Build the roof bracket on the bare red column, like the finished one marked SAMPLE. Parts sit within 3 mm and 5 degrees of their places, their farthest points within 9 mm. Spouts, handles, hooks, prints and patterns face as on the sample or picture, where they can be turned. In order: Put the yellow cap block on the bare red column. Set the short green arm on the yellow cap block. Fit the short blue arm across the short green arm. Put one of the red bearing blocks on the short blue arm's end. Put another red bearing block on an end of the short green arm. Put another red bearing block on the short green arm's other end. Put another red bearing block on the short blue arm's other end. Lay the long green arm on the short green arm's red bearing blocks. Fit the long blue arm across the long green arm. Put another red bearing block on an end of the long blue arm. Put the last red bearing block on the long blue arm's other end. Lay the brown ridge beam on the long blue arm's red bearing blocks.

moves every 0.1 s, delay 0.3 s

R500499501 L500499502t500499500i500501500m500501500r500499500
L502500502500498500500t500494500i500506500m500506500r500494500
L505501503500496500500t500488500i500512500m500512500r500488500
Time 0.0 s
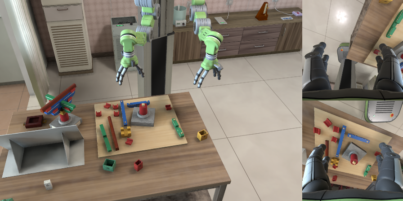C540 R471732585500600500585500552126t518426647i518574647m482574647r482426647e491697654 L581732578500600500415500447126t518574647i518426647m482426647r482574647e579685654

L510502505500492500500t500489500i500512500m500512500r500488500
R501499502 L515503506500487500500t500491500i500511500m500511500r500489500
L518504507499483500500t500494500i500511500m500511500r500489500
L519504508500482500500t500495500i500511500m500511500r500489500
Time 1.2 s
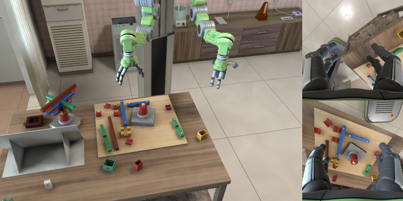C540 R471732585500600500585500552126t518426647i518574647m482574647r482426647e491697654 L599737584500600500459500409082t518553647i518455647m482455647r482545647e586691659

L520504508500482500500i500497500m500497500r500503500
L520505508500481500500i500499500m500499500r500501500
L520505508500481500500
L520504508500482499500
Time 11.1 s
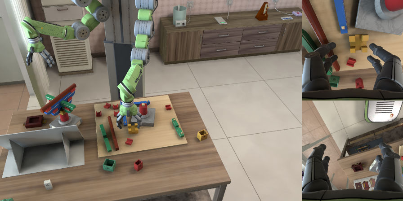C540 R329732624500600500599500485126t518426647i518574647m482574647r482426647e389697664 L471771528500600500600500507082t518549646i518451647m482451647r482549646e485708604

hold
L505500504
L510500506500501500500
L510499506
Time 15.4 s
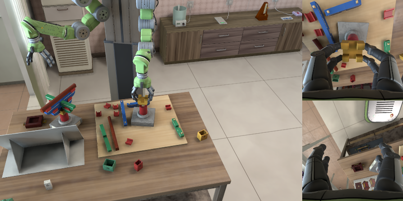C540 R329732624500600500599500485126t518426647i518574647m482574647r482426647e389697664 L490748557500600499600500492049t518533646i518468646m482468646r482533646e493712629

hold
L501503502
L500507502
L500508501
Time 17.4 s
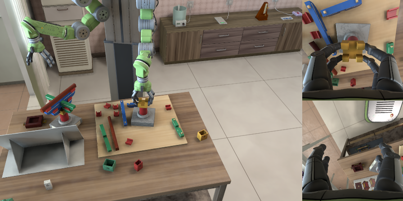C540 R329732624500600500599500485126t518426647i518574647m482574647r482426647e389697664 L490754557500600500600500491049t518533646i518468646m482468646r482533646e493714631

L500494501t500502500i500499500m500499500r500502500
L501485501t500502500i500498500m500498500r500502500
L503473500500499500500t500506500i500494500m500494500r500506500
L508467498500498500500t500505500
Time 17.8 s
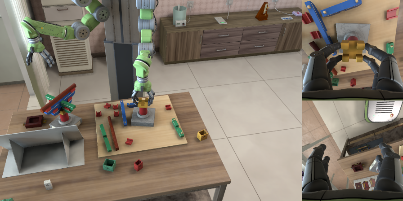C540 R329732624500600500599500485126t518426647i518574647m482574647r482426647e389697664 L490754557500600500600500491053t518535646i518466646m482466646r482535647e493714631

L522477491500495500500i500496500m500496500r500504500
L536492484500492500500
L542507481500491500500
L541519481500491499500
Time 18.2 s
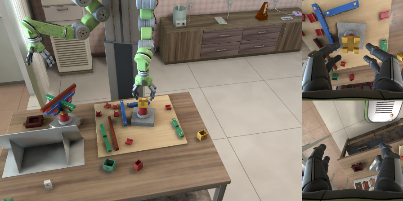C540 R329732624500600500599500485126t518426647i518574647m482574647r482426647e389697664 L492743556500600500600500494063t518540646i518461646m482461646r482540647e494708629

L539525482500491499500
L537527484500491500500
L536529485499492500500
L535531485499492499500
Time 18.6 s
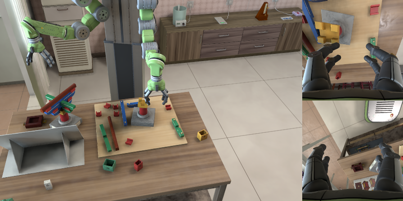C540 R329732624500600500599500485126t518426647i518574647m482574647r482426647e389697664 L510747548500600501600500507064t518540646i518460646m482460646r482540647e499708621

L534533485499492499500
L533532485498492499500
L529528487498493499500
L523523489499494499500
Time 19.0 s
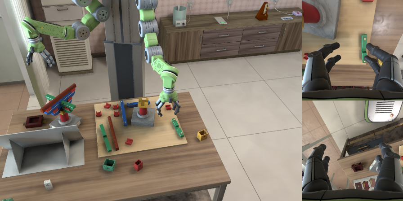C540 R329732624500600500599500485126t518426647i518574647m482574647r482426647e389697664 L526761540500600502598500520064t518540646i518460646m482460646r482540647e505711614

L516515493499496499500
L509508497
L504504499499499500500
hold
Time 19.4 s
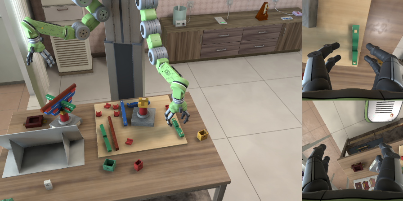C540 R330732624500600500599500485126t518426647i518574647m482574647r482426647e389697664 L537772535500600501596500529064t518540646i518460646m482460646r482540647e511709607

hold
hold
hold
hold
L499500500
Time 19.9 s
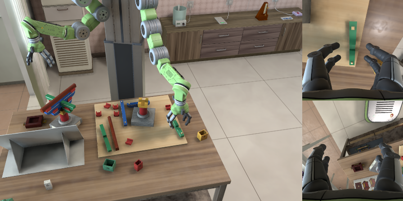C540 R329732624500600500599500485126t518426647i518574647m482574647r482426647e389697664 L539774534500600501595500530064t518540646i518460646m482460646r482540647e512708606

hold
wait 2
L500504501t500494500i500506500m500506500r500494500
L499509501t500489500i500511500m500511500r500489500
L499512501t500488500i500512500m500512500r500488500
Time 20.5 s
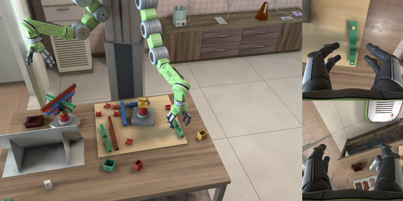C540 R329732624500600500599500485126t518426647i518574647m482574647r482426647e389697664 L539774534500600500595500530064t518540646i518460646m482460646r482540647e512708606

L499512501t500488500i500512500m500512500r500488500
L500508501t500488500i500512500m500512500r500488500
L500505502t500488500i500512500m500512500r500488500
Lt500495500i500505500m500505500r500495500
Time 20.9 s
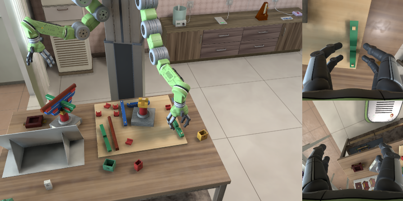C540 R329732624500600500599500485126t518426647i518574647m482574647r482426647e389697664 L539778534500600501595500530046t518531646i518469646m482469647r482532647e512708606

Lt500493498i500510497m500511497r500489497
Lt500498500i500502500m500502500r500498500
Lt500497499i500504499m500504499r500496499
Lt500490496i500515494m500515494r500485494
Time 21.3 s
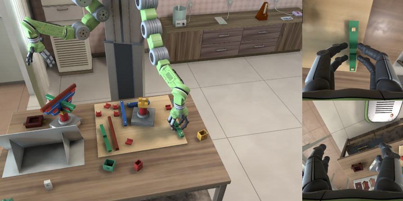C540 R329732624500600500599500485126t518426647i518574647m482574647r482426647e389697664 L539781534500600500595500530021t518518646i518481647m482481647r482519647e512708605

Lt500482492i500527487m500527487r500473487
Lt500481491i500527486m500526486r500473486
Lt500483492i500524488m500524488r500475488
Li500523489m500523489r500476489
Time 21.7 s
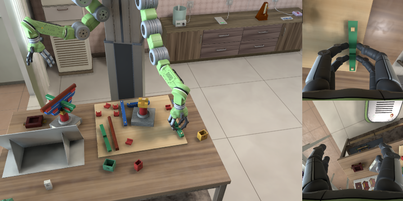C540 R329732624500600500599500485126t518426647i518574647m482574647r482426647e389697664 L539781534500600500595500530015t518515646i518484646m482485646r482516646e512708606

Lt500485493i500522490m500522490r500477489
hold
Lm500521490r500478489
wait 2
L499492501500501500500i500521490r500478490
L497484502500504500500
L492480505500509500500
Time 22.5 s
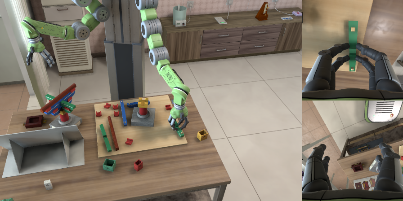C540 R329732624500600500599500485126t518426647i518574647m482574647r482426647e389697664 L539781534500600500595500530013t518514645i518485645m482486645r482515645e512708606

L488478507500513500500
L486479508500516500500
L484481508500518500500
L484483508500518500500
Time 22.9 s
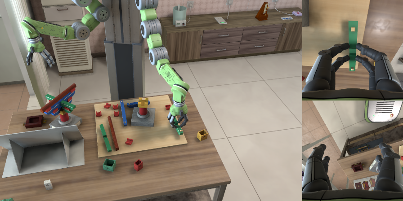C540 R330732624500600500599500485126t518426647i518574647m482574647r482426647e389697664 L537775534500600500597500524013t518514645i518485645m482486645r482515645e511709607

L484483509500518500500
L484484509501519500500
L484484508501519500500
L484484508500518501500
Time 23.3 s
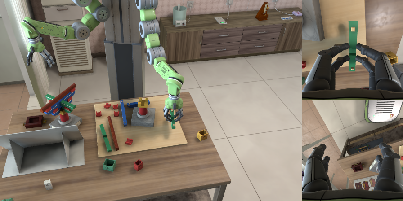C540 R329732624500600500599500485126t518426647i518574647m482574647r482426647e389697664 L531767538501600499600499498013t518514645i518485645m482486645r482515645e508711612

L484484509500518501500
L485484509501518500500
L484484508500518500500
L484484508500518500500
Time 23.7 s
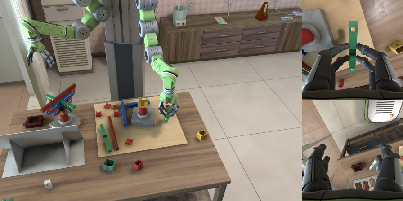C540 R329732624500600500599500485126t518426647i518574647m482574647r482426647e389697664 L523760541500600499595500470013t518514645i518485645m482486645r482515645e504711615

L484484509501519500500
L484484509501519500500
L484485508500518500500
L484486508500518500500
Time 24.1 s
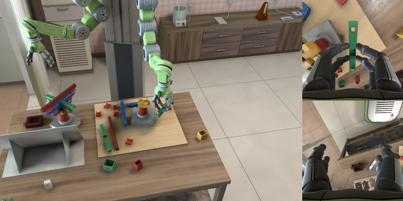C540 R329732624500600500599500485126t518426647i518574647m482574647r482426647e389697664 L517753545500600499583499445013t518514645i518485645m482486645r482515645e502710618

L485488509500518500500
L484490509501518500500
L484492508501518500500
L485494508500519501500
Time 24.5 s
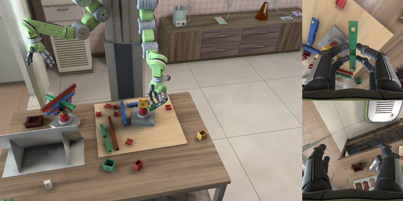C540 R329732624500600500599500485126t518426647i518574647m482574647r482426647e389697664 L509746548501600499564499423013t518514645i518485645m482486645r482515645e499707621

L485495509500518501500
L484496509500518500500
L484498509500518500500
L485499508500518500500
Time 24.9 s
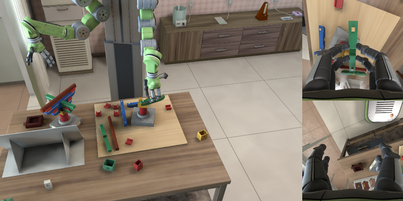C540 R329732624500600500599500485126t518426647i518574647m482574647r482426647e389697664 L502743551500600499540499408013t518514645i518485645m482486645r482515645e497705625

L485500508500518500500
L486501508501517500500
L489502507501514500500
L492502505500509501500
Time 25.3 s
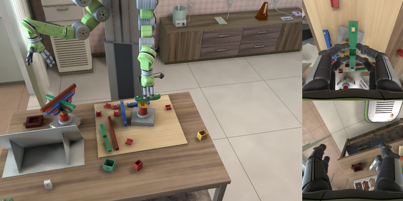C540 R329732624500600500599500485126t518426647i518574647m482574647r482426647e389697664 L495742555500600499514499401013t518514645i518485645m482486645r482515645e495703628

L496502503500505501500
L499502502500502500500
L500502501
hold
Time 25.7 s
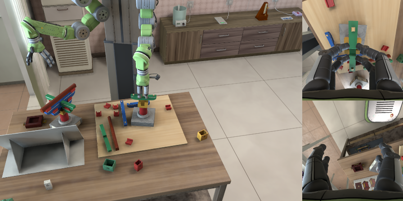C540 R329732624500600500599500485126t518426647i518574647m482574647r482426647e389697664 L490742557500600500492500400013t518514645i518485645m482486645r482515645e493703631

Le500491504
Le500491503
hold
hold
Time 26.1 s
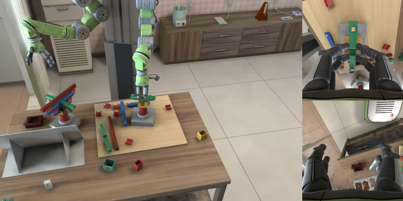C540 R329732624500600500599500485126t518426647i518574647m482574647r482426647e389697664 L489743558500600500491500400013t518514645i518485645m482486645r482515645e493704631

L500503501
L500506501
L501507501499500500500
L501507500
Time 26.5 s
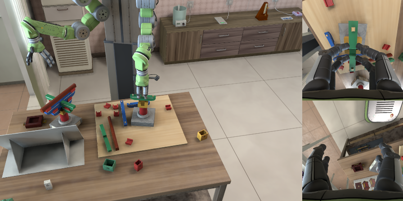C540 R329732624500600500599500485126t518426647i518574647m482574647r482426647e389697664 L489743558500600500491500400013t518514645i518485645m482486645r482515645e493701632

L501508501
L500507501
L500507501
L501506501
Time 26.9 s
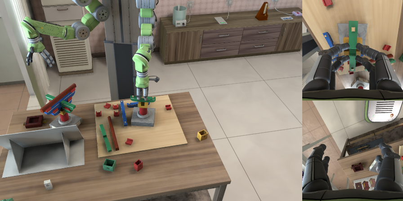C540 R329732624500600500599500485126t518426647i518574647m482574647r482426647e389697664 L490747557500600499491499400013t518514645i518485645m482486645r482515645e493703633

hold
hold
L500501501
hold
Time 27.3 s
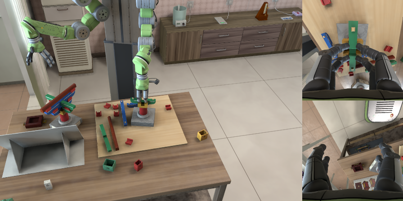C540 R329732624500600500599500485126t518426647i518574647m482574647r482426647e389697664 L490750557500600499491499400013t518514645i518485645m482486645r482515645e493705633

hold
Lt500492497i500511496m500511496r500489496
Lt501500500i500501500m500501500r500499500
Lt500501500i500499500m500499500r500501500
L501499502t500502500i500499500m500499500r500501500
L500494502t500502500i500498500m500498500r500502500
L499488504500499500500t500502500i500498500m500498500r500502500
L495483515500496500500t500509500i500491500m500491500r500509500
L491484528500493500500t500513501i500487501m500487501r500513501
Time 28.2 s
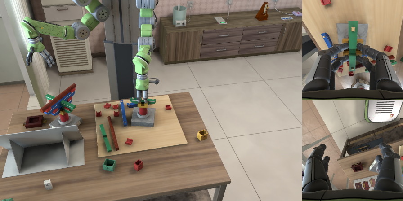C540 R329732624500600500599500485126t518426647i518574647m482574647r482426647e389697664 L490750558500600499491499400017t519517646i518483646m482484646r482517646e493705633

L488496537501490500500m500488501
L487510541501488500500
L490526536501489501500i500497500r500503500
L493537528501492501500t500501500i500498500
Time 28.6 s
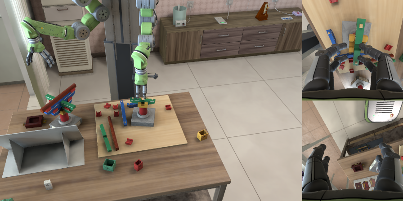C540 R329732624500600500599500485126t518426647i518574647m482574647r482426647e389697664 L487744564501600499496499400033t519525646i518476646m482477646r482524646e493703638

L495543522501493500500m500499500r500501500
L497544519500494500500
L498539516500496501500
L498530513500497501500
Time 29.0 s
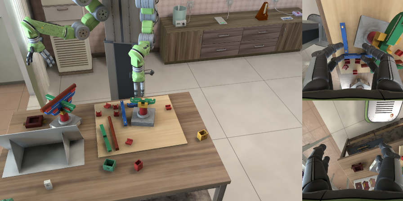C540 R329732624500600500599500485126t518426647i518574647m482574647r482426647e389697664 L482754579500600500512500401045t519531647i518469646m482469647r482531647e494710653

L498520508500498500500
L499511504
L500505502
L501502501
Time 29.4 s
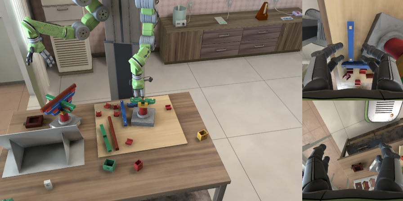C540 R329732624500600500599500485126t518426647i518574647m482574647r482426647e389697664 L481771586500600500519500402046t519531647i518469646m482469647r482531647e495716661

hold
hold
hold
hold
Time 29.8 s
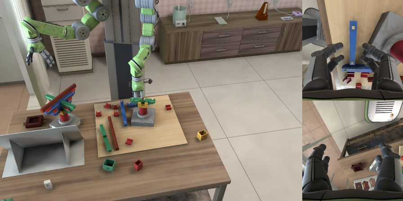C540 R329732624500600500599500485126t518426647i518574647m482574647r482426647e389697664 L481774587500600500520500402046t519531647i518469646m482469647r482531647e496717662

hold
L501500501
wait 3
L501505501t500494500i500505500m500506500r500494500
L501510501t500489500i500511500m500511500r500489500
L500512500t500488500i500512500m500512500r500488500
L500512500t500488500i500512500m500512500r500488500
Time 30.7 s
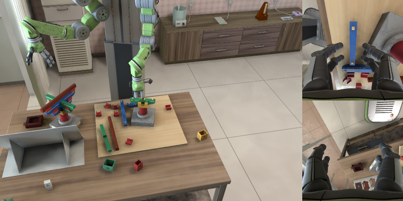C540 R329732624500600500599500485126t518426647i518574647m482574647r482426647e389697664 L481774587500600500520500402046t519531647i518469646m482469647r482531647e496717662

L501509500t500495500i500511500m500507500r500495500
L501506501t500495500i500505500m500505500r500495500
Lt500499500i500501500m500501500r500499500
Lt500490496i500511495m500512495r500487495
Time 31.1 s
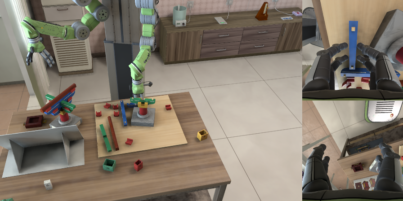C540 R329732624500600500599500485126t518426647i518574647m482574647r482426647e389697664 L481780587500600500520500402019t519517647i518482647m482482647r482518647e496718662

Lt500483493i500522490m500522490r500477490
Lt500481491i500525487m500525487r500474487
Lt500483492i500524488m500524489r500476489
Lt500484492i500523489m500523489r500478489
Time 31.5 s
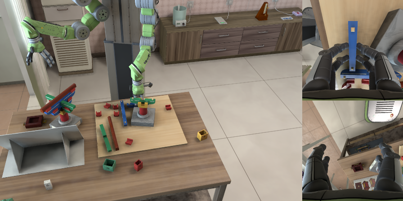C540 R329732624500600500599500485126t518426647i518574647m482574647r482426647e389697664 L481781587500600500520500402014t519515646i518484646m482485646r482515646e496718662

Lt500485493m500522490r500478490
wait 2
L500492499500499500500
L501484498500498500500
L501472495500495500500
L502462490500491500500
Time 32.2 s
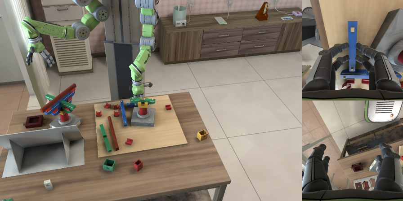C540 R329732624500600500599500485126t518426647i518574647m482574647r482426647e389697664 L481781587500600500520500402013t519514646i518485646m482485646r482514646e496718662

L502455486500488500500
L502453484500487500500
L502452483501486500500
L502452483501485500500
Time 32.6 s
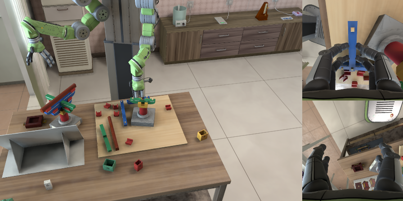C540 R329732624500600500599500485126t518426647i518574647m482574647r482426647e389697664 L481769584500600500528500404013t519514646i518485646m482485646r482514646e495716659

L502456482500484500500
L503463481500484500500
L504478480500483500500
L504493481500482500500
